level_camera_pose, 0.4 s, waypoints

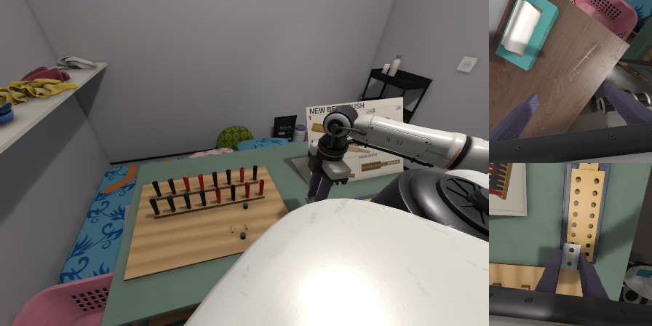R 215 467 420, -1 100 0, 18 0 -98, 31. L -566 270 -161, 0 100 0, 57 0 82, 128. Base. Head -55 38. Camera 1313, 0 62 79, 100 0 0
R554617355499600500518500402031 L359567210500600500557500582128 B500500500 E500500

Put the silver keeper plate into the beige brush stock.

R591615360501600500524500403000
